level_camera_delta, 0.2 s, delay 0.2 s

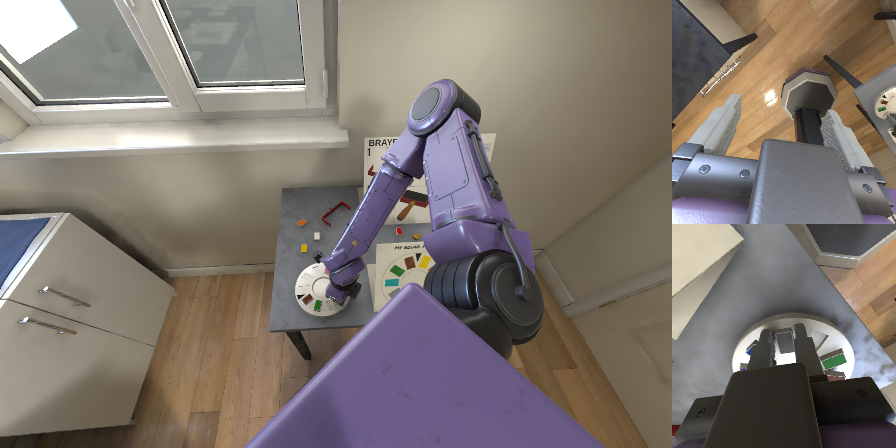R 18 702 253, 0 100 0, -52 0 -85, 25. L -510 299 31, 0 100 0, 74 0 67, 94. Base. Head -42 54. Camera 736, 0 81 59, 100 0 0

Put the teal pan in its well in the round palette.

R507476553498495497500 L500500500 B500500500 E500500
